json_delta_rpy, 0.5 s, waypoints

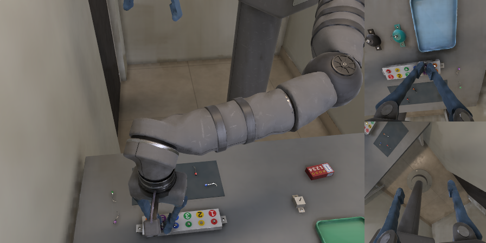R 416 0 313, 0 0 -100, 45 -89 0, 124. L 642 351 28, -1 0 -100, 66 -75 0, 7. Camera 806 644 639, -44 -58 -69, -80 60 0

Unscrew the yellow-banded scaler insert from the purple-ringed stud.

{"right": {"position": {"x": -0.1, "y": 0.0, "z": 0.0}}, "left": {"rotation": {"roll": 0.0, "pitch": 0.0, "yaw": 11.4}, "grip": 0.00}}
